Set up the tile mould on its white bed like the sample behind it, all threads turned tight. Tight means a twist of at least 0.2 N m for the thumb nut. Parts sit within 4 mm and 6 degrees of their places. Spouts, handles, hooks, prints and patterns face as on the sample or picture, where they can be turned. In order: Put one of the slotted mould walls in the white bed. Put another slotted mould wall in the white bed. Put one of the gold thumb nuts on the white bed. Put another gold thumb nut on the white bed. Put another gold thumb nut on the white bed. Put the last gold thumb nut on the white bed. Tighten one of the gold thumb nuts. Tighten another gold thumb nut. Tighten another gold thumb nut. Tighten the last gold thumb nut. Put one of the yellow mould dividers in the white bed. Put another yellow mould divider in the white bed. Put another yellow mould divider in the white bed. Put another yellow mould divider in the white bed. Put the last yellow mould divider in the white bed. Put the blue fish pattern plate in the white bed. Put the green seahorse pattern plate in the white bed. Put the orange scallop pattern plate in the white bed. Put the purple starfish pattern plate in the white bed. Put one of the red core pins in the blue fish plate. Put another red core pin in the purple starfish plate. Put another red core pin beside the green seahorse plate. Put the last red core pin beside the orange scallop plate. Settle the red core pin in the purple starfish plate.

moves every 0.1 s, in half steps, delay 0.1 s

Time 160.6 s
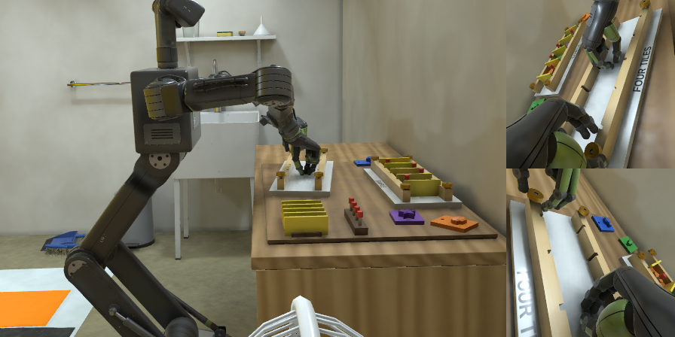C512 R541598709501600502580498560004t516540622i523558624m506560624r490541564l479539559e515523621 L536589762501600501437500577032t517476624i523429625m506429626r490460566l479461560e469535835

Lt499501500
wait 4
L502500500
hold
L502500498
hold
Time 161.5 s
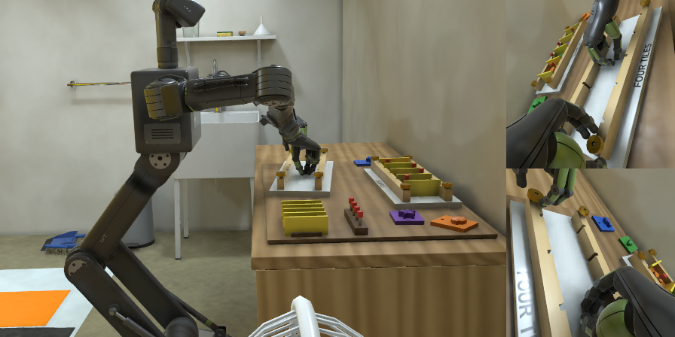C512 R541598709501600502580498560004t516540622i523558624m506559624r490541564l479539559e515523621 L536589764500600501437500578033t515478625i523429625m506429626r490460566l479461560e467535835

hold
R497512495
R497506497500500500500
R498498498
R498492498
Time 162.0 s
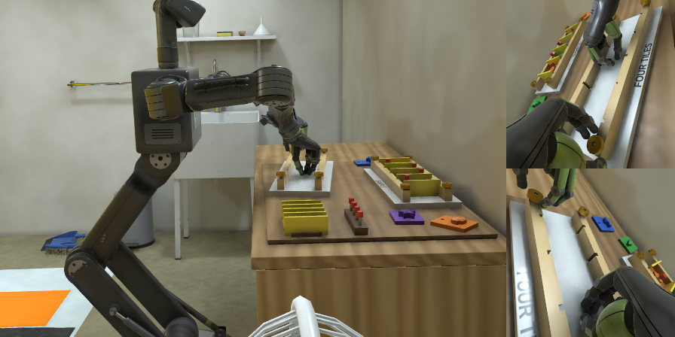C512 R541598709501600502580498560008t516537623i524560625m506560625r490541564l479539559e515523621 L536589764500600501437499578033t515478625i523429625m506429626r490460566l479461560e467535835

Rr500500501
Rt499497501m500501500r500500502l500500501
hold
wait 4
L495498497
hold
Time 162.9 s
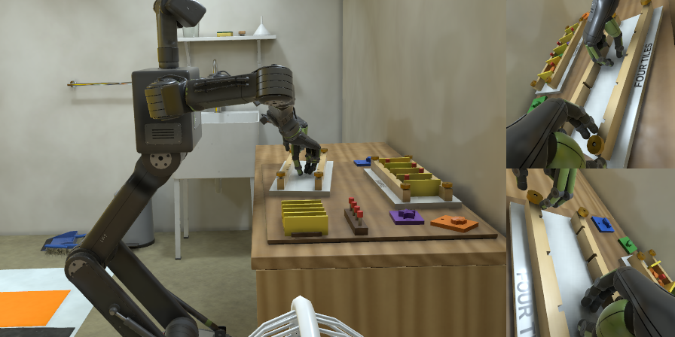C512 R541597709501600501580498560016t515532625i524562625m506562625r490541566l478539559e515522621 L536589764500600501437499578033t515478625i523429625m506429626r490460566l479461560e467535835

hold
hold
R498506498
R498516498
R497522497 L500500498
R497530497500500500500 L503502497498502500500t500493500i500506500m500507500
